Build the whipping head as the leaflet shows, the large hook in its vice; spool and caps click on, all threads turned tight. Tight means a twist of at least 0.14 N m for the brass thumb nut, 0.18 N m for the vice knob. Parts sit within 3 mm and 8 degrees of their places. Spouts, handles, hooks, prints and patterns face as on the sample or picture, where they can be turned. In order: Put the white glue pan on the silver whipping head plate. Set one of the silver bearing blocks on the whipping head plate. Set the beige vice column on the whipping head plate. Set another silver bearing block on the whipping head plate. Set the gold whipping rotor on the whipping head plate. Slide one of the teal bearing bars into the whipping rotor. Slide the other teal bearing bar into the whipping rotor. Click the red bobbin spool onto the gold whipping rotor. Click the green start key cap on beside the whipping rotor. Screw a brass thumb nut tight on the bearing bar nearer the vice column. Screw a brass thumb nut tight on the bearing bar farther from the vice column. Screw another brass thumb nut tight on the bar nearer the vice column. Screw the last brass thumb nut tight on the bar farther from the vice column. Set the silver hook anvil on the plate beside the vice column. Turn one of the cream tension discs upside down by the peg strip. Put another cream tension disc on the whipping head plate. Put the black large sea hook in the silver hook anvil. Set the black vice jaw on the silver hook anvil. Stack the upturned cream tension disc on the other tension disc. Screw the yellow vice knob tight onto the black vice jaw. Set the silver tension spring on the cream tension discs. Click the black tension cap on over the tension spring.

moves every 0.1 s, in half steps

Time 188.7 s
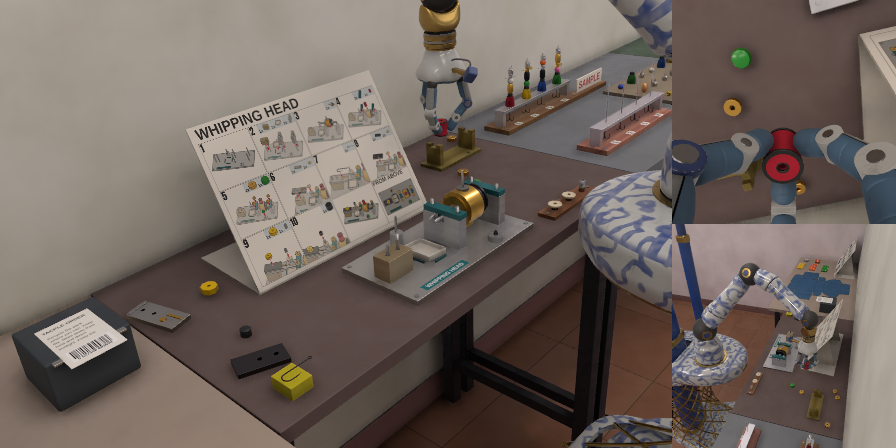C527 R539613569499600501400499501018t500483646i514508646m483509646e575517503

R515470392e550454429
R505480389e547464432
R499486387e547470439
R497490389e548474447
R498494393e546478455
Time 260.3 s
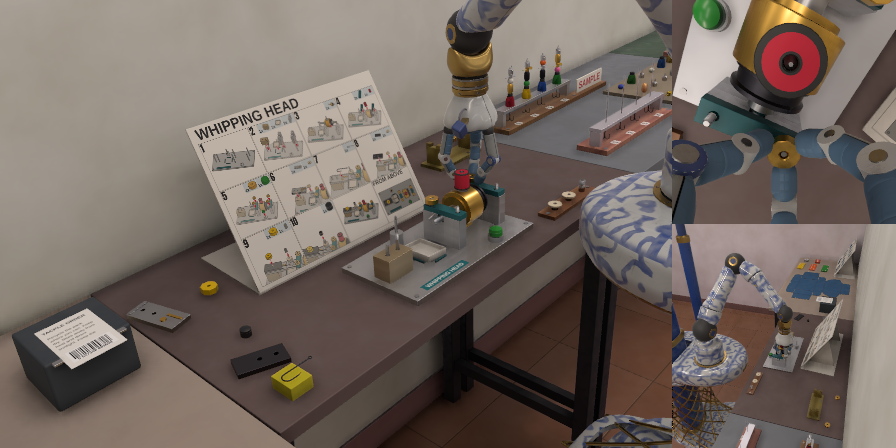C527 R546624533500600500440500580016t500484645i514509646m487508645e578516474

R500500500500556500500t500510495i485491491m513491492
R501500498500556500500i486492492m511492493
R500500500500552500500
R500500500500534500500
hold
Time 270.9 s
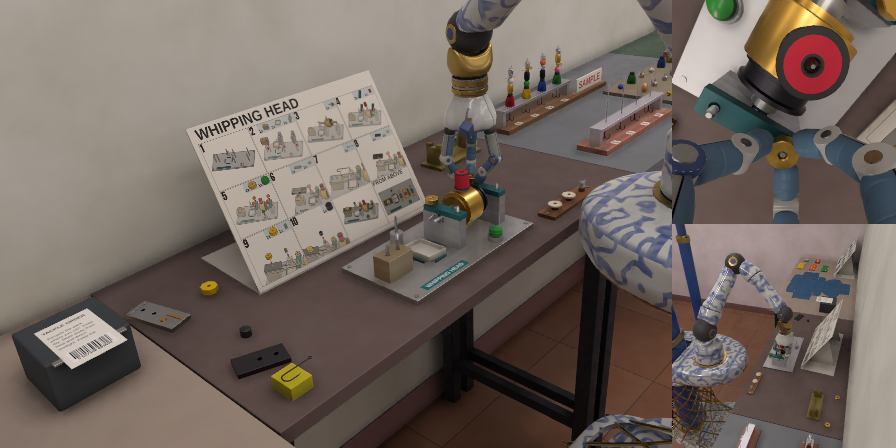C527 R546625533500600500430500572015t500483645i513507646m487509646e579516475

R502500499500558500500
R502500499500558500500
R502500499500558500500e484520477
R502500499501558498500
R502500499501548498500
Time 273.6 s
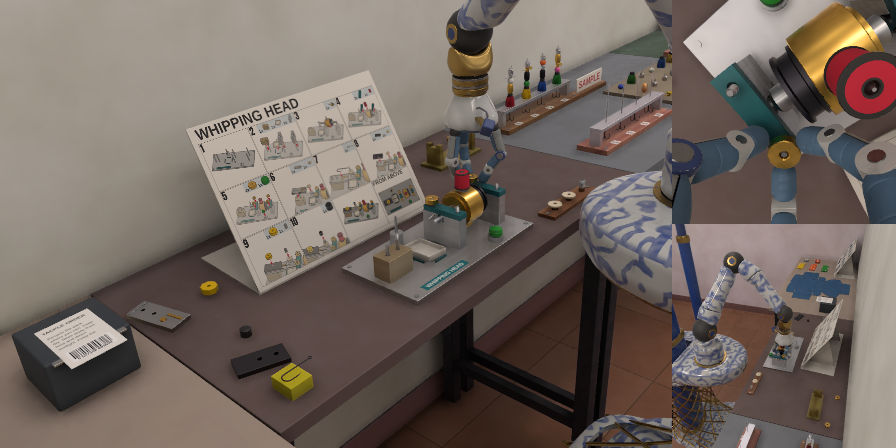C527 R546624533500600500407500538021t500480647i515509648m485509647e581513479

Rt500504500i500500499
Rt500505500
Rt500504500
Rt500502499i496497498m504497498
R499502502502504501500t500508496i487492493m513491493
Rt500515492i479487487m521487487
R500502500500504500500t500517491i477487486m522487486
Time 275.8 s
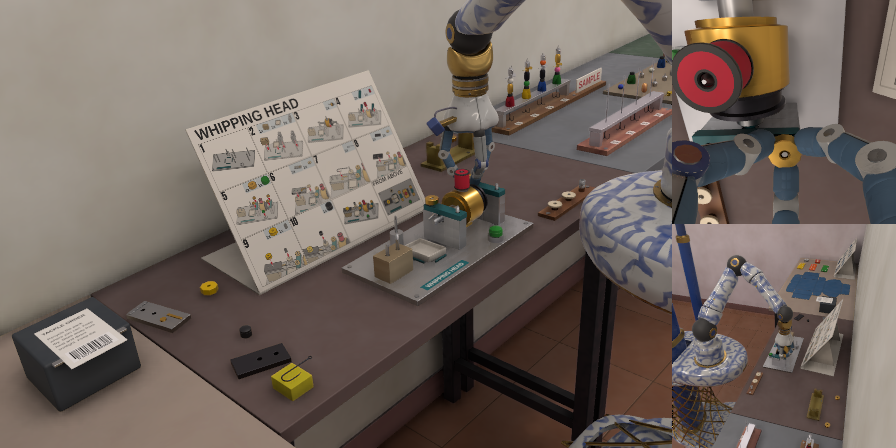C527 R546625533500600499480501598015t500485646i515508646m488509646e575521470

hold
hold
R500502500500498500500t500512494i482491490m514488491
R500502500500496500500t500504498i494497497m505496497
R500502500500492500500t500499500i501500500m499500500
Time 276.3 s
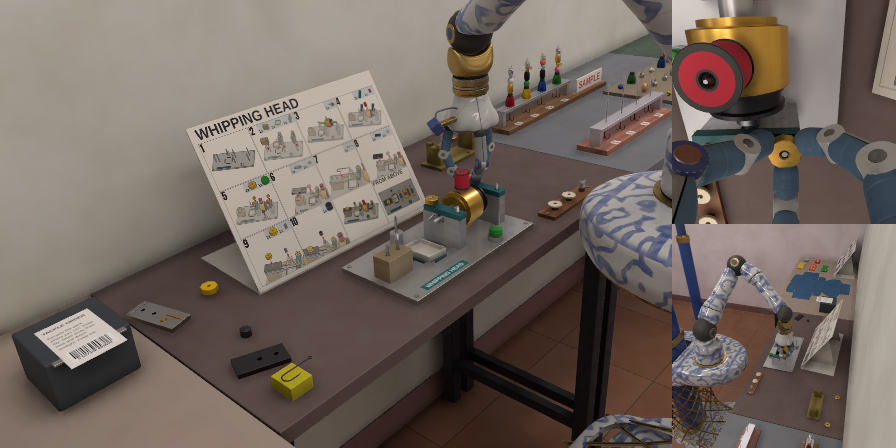C527 R546624533500600500479500598016t500484646i515509646m487509646e575520470

R500502500500482500500t500499500i501500500m499501500e502498501
R500502500500456500500t500498500i501501500m499501500
R500502500500430500500t500498500i502501500m499501500
R500500500499416502500t500495501i504502500m496502500e518476526
R499500502499412502500i502501500m497501500
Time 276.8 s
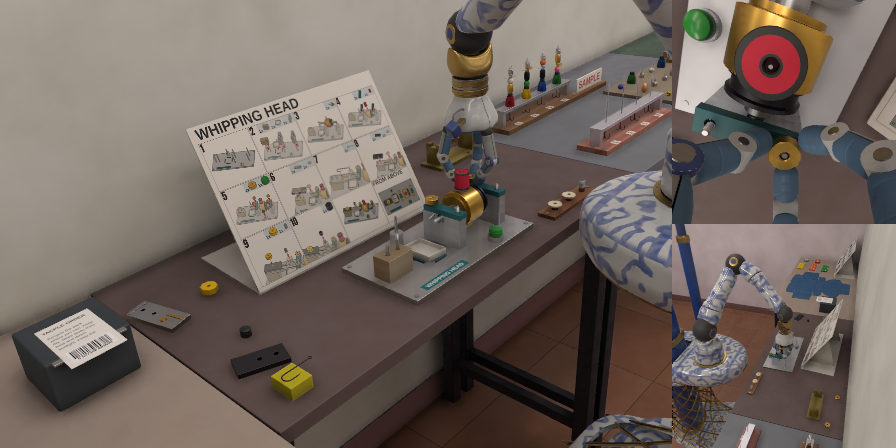C527 R546625533500600500439500579023t500481646i518510647m484511646e578517474

R499500502502414501500t500496501m498500500
R502500501502420501500t500500501i497499500m502498500
R502502501500452500500t500503501i496498500m504497500
Ri496498500
R499502502500502500500t500504500i496497500m504497500
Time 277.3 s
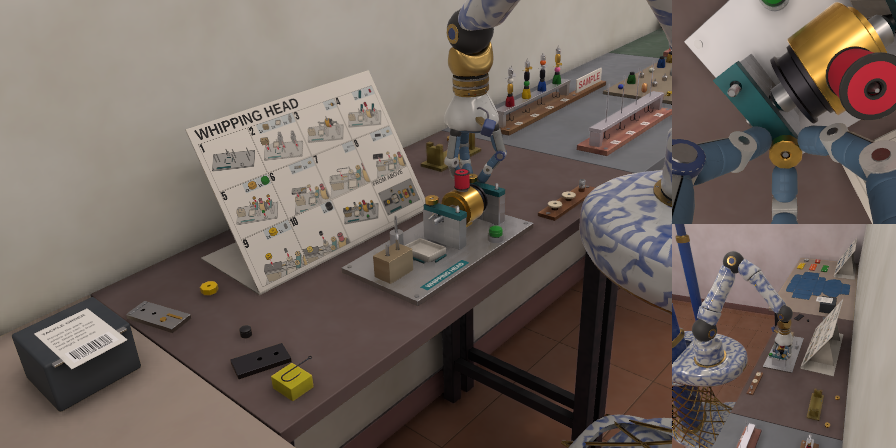C527 R546624533500600500407500537021t500482647i517510647m485509647e582513479

Rt500505500i500500499m500499500
R500502500t500503500i500500499
Rt500506497i489494495m510494495
Rt500513493i480489489m519489488
Rt500518490i474486484m525485483
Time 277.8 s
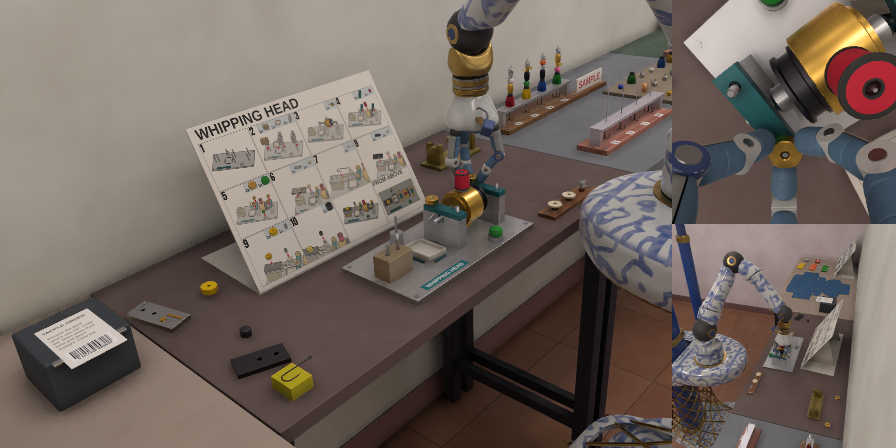C527 R546624533500600500407500538016t500485646i515508646m486508646e582513479

R498502501500506500500i476487485m524486484
R498502501500522500500i476488485e491510489
R499502502500538500500i476489486
R498502501500550500500i475491485
R498502501500556500500
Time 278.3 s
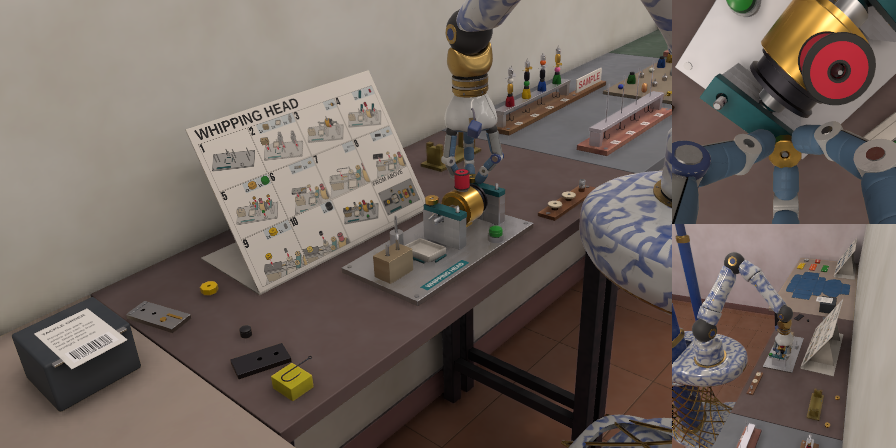C527 R546625533501600500421501562015t500485646i515506646m487509646e580515477

R498502499500558500500e485516479
R500502500500558500500
R498502501500558500500
R498502501502558501500i474492485m522484484e485520479
R498502501502558501500
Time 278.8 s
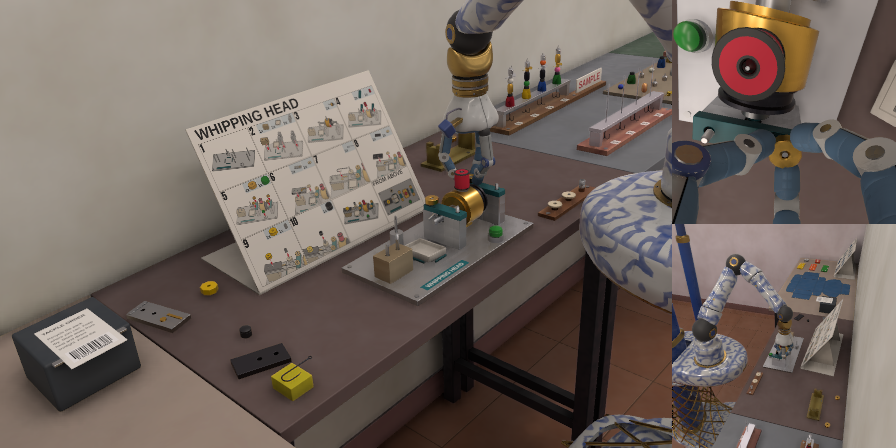C527 R546624533501600500456500590015t500485646i516504646m488510646e576519472

R498502501500556500500i472496485
R498502501500538500500m520482485
Ri470500485
Rm519480485
Ri469502485
R500500500500500500500
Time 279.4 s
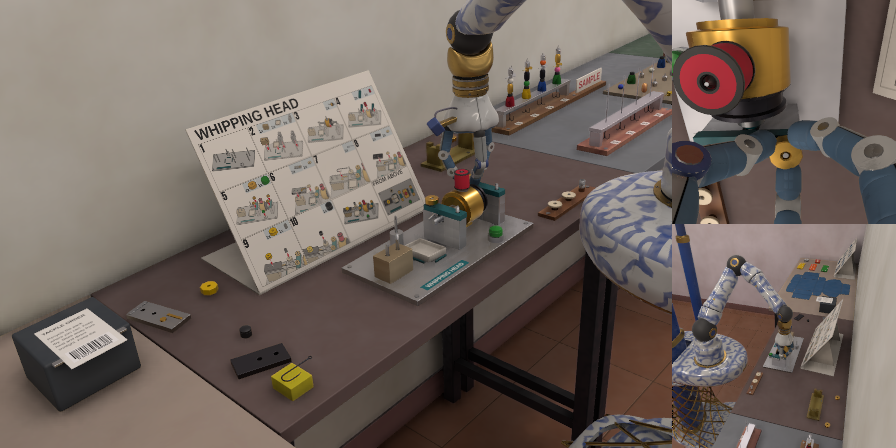C527 R546625533500600500480500598016t500486646i517502646m488511646e575521470

Ri469503485m519479484
hold
R499500502t501515491i468504484m519477483
Rt501513493i472499486m517480486
Rt500506498i489499496m507492496
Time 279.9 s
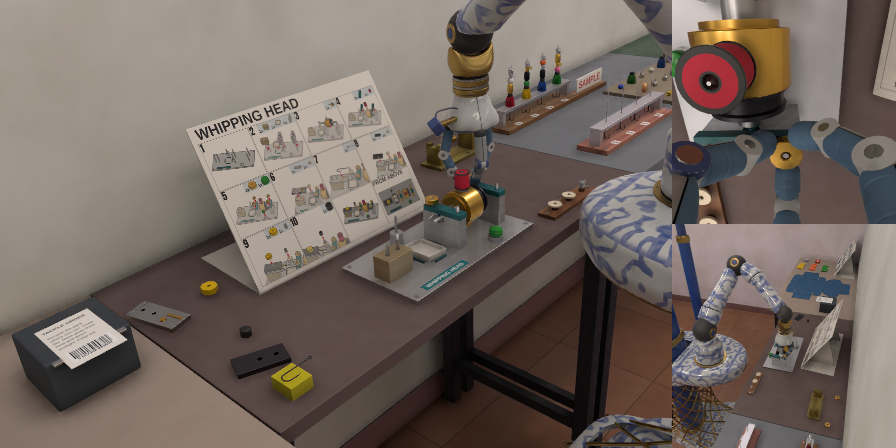C527 R546625533500600499479501598016t500486645i517502646m487510646e575520470

R499502502502500501500t500499500i501500500m500501500
R499502502502494501500i501501500
R498502501500486500500t500499500i502502500m499501500
R498502501500462500500t500498500i502502500m498501500
R499502502500434500500t500496500i504503500m496503500
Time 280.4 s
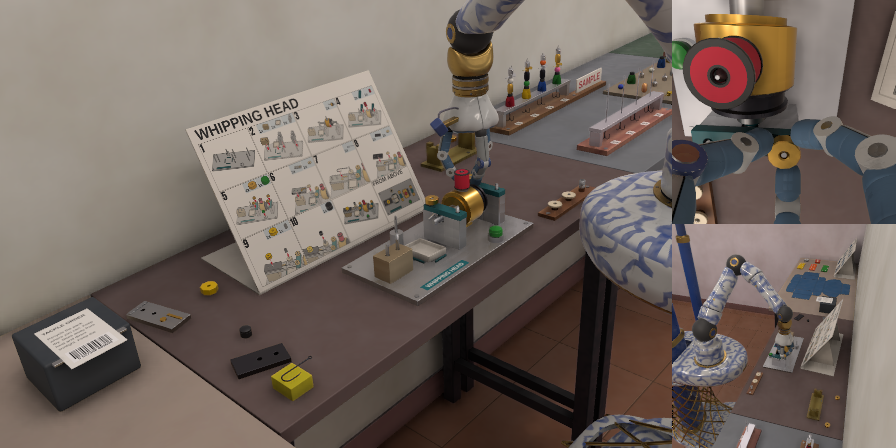C527 R546624533500600500467500594021t500483646i519504646m486512647e576519471

R499502502500418500500t500494500i502505500m495502500e516478525
R500502500500412500500i499504501m497499500
R500500500500412500500t500496501
R500500500499416502500i497503501m501497500e520480526
R500500500499444502500t500502501i494500500m504496500
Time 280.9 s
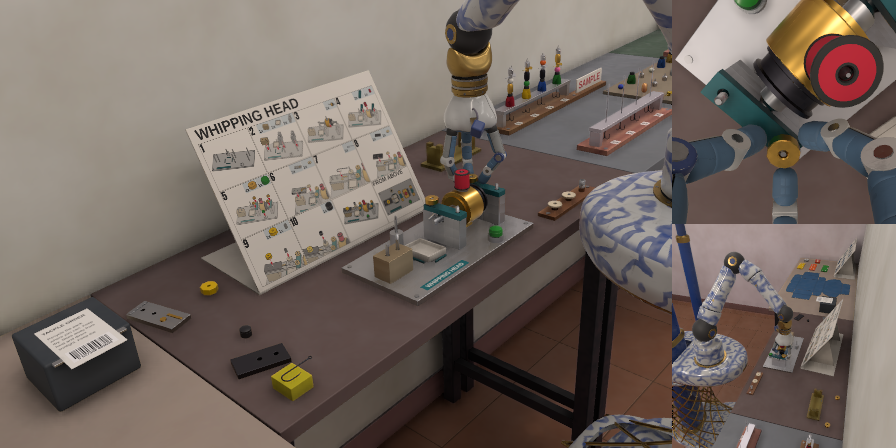C527 R546625533500600500411500546027t500478646i519509647m482511647e581513479

R500500500502480501500i494499500m504497500
Rt500503501i494497500m505497500
Rt500504501i499499500m505497500
Rt500505500i499500499m501500500
Rt500506500m500500499
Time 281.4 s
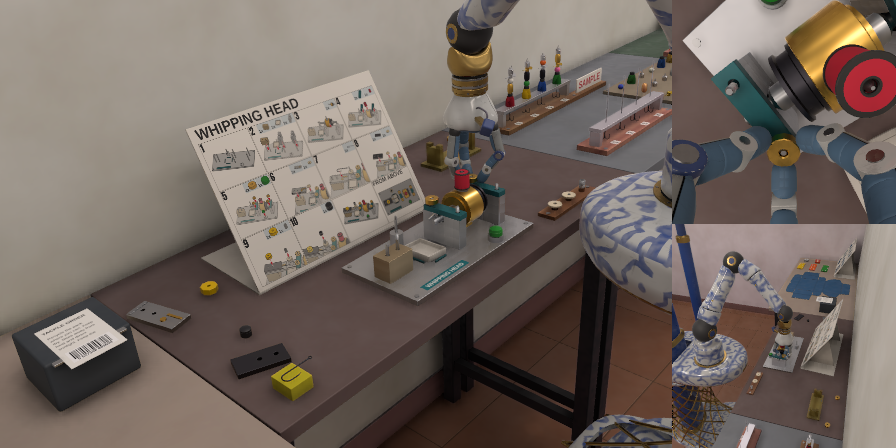C527 R546624533500600500407500537020t500483647i516510648m485509647e582513479

R500504500t500506497i488494495m510494495
R500504500500504500500t500513493i479488488m519488488
Rt500519489i472483481m527484481
R500504500499504502500
R502502501499506502500
R502502501500518500500
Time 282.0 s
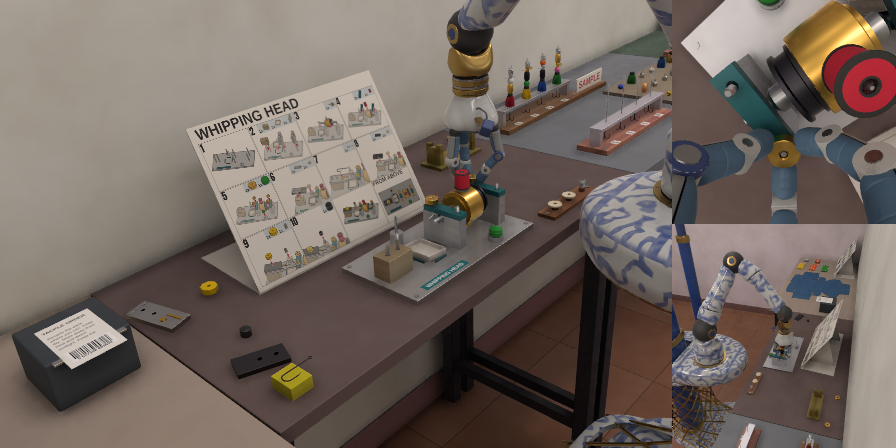C527 R546624533500600500408500539016t500484646i514508647m487508647e582513479

R500502500500534500500
R501502498500546500500
R501502498498554499500e485516481
R501504498498558499500i472487482m523482482
R501504498500560500500
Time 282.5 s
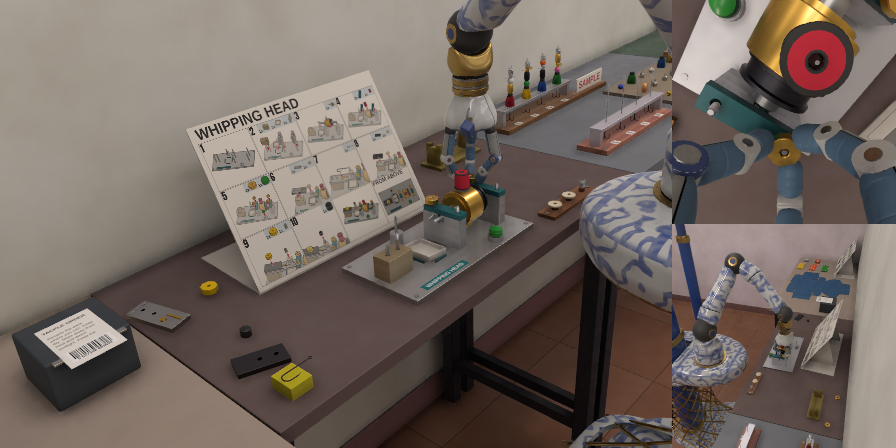C527 R546625534500600500430500571015t500484646i516506647m491511646e579516475

R499502498500560500500i470489482m519480484
R499502498500560500500e484520477
R499504498500560500500i469491481m518478484
R499504498500558500500i467493481
R499502498500542500500i466495481m517476484
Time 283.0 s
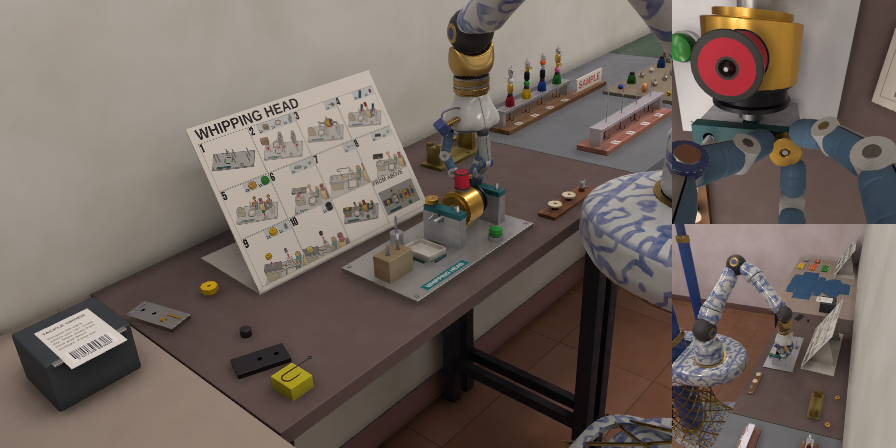C527 R547624533500600500472500596016t500484646i518502647m492512645e576519471

Ri465497481m515475484
R500500500500498500500t501518490i464499480m515473484
hold
Rt501518490i463500480m515472483
hold
Rt501518490i462502480m514471483
Rt501516491i466497481m516476484
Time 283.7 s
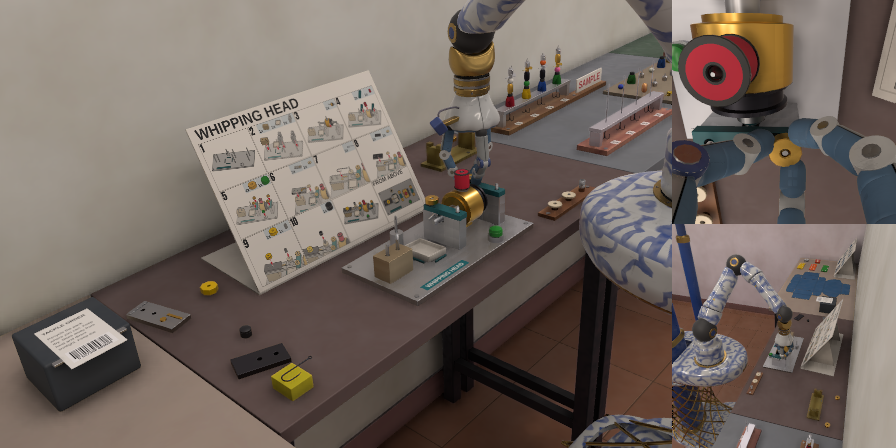C527 R547624533499600499476501597017t500484646i518502647m492512646e576519471

Rt500507497i485498494m507492495
Rt500499500i501500500m499500500
R500500500500498500500t500499500i501501500m499500500
R498500499500494500500t500499500i502500500m498500500
R498498499500492500500t500498500i502500500m498500500
R500496500500492500500t500496500i504502500m495501500
Rt500493500i503506499m490501500
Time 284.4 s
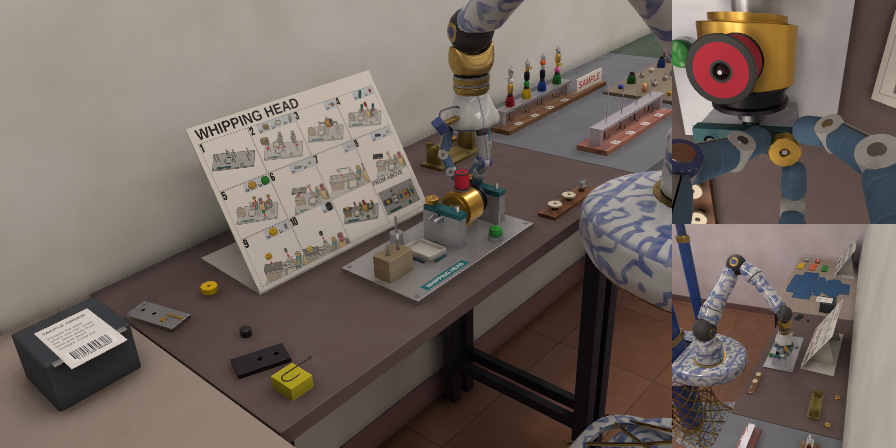C527 R546624533499600499471501596024t500480646i521504647m489514646e576519472

Rt500496500i500507499m490499500
Rt500499500m494498500
Ri498503500m497498501
R500498500t500498500i501503500m497500500
R499486504502498501500t500496500i502503500m497501500
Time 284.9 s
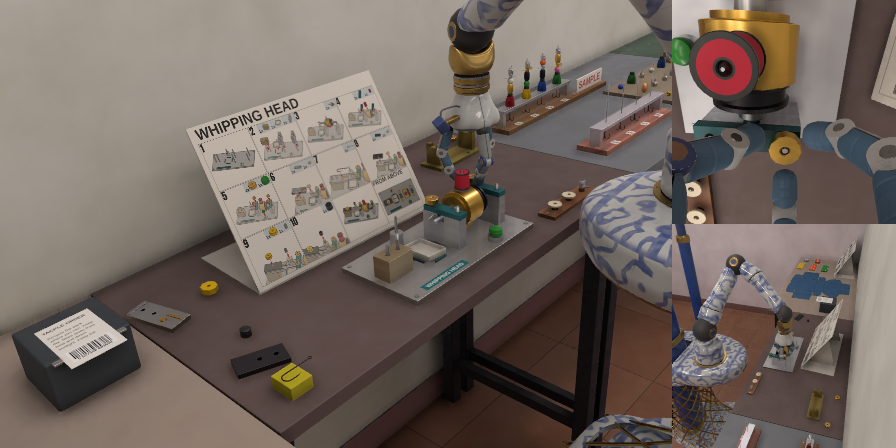C527 R547624533499600499471501596032t500476646i521511647m479512646e576519472

R499470512m497501500
R497468539500494500500
R492478571500490500500
R487490598502486501500e463518564
R486496608502484501500e458526573
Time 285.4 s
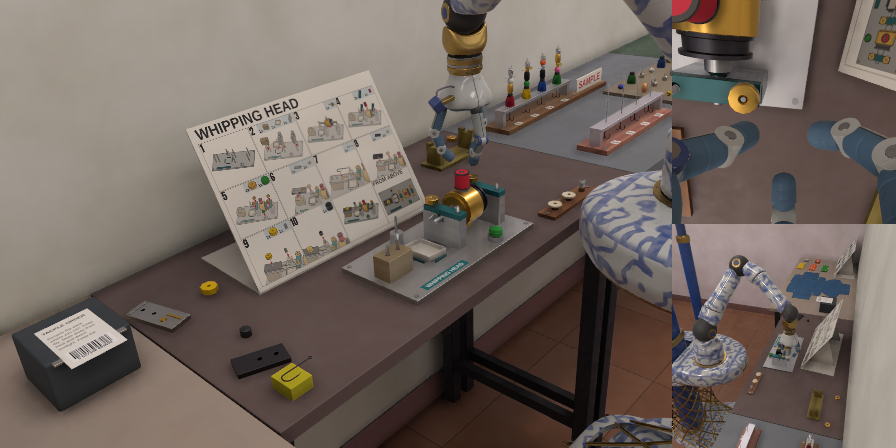C527 R545618547499600500464500593038t500473646i523513647m477513646e574519480

R487500613501484502500e460530582
R486502615503484503500
R481504611503484503500
R475504609503484503500
R465504609503484503500
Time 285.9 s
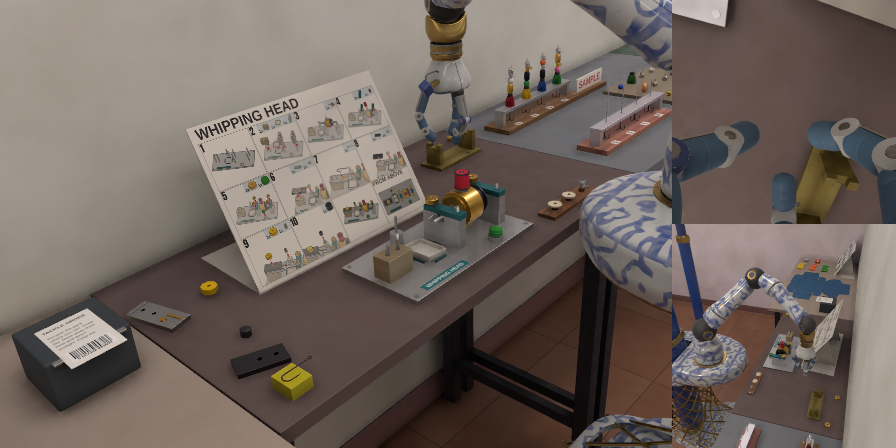C527 R540619575499600501451499587038t500473646i523513647m477513646e565528503

R458502604503484503500e480554586
R449502598503484503500e482562584
R440502595505484504500
R435516590505484504500
R435532583505484504500
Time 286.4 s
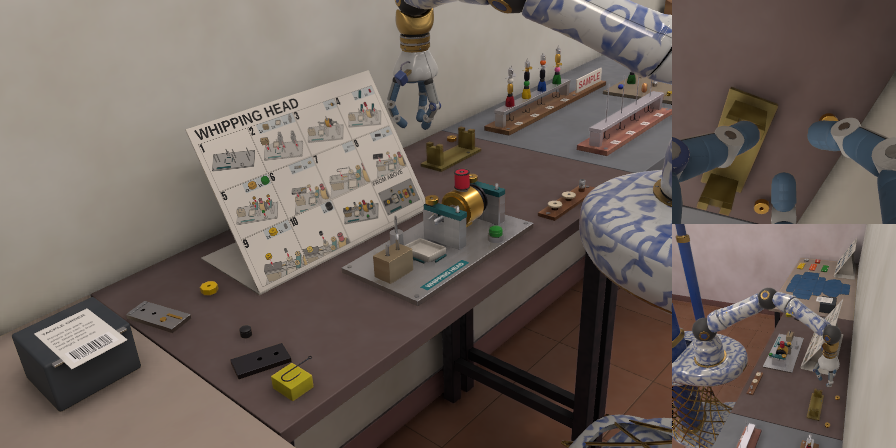C527 R526620601498600503438496579038t500473646i523513647m477513646e562545527

R447554562503486503500
R466568540503486503500
R480564519503488503500
R489550509503492503500
R495528503
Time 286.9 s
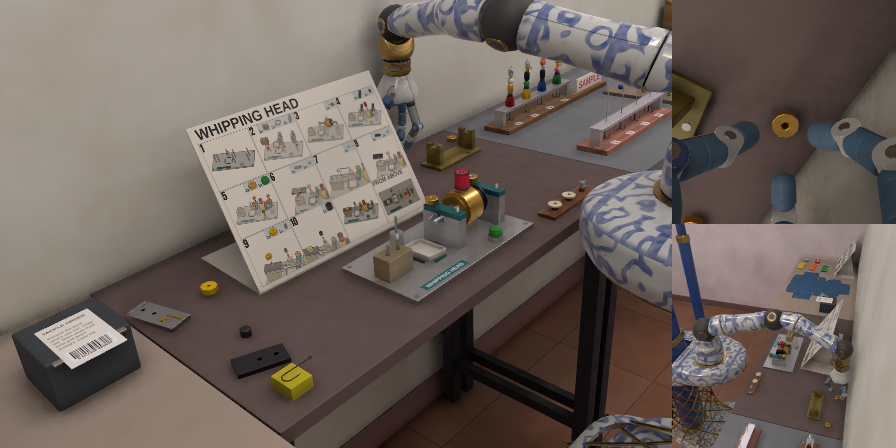C527 R518635611496600504430495571038t500473646i523513647m477513646e563561540

hold
hold
hold
R499514498
R497526495
